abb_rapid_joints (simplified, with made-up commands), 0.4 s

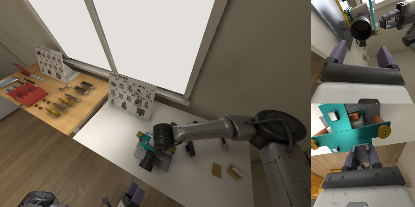R joints 88 16 -103 119 -98 79 119, 365 7 237, 0 1 -100, -27 -96 0, 32. L joints 7 44 -100 129 -89 -77 -25, 191 94 139, 94 -34 -4, -14 -48 87, 82. Torso joints 457. Base. Camera 233 12 778, 59 9 -80, 16 -99 0
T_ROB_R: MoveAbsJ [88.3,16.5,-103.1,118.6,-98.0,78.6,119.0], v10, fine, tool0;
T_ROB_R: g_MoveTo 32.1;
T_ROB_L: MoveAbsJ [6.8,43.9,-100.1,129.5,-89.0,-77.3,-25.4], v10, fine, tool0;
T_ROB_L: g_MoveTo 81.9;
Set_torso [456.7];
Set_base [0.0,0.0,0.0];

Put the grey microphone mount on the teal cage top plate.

T_ROB_R: MoveAbsJ [86.6,16.4,-104.4,117.9,-100.1,77.7,119.1], v50, fine, tool0;
T_ROB_R: g_MoveTo 0.1;
Set_base [-0.1,0.0,0.0];
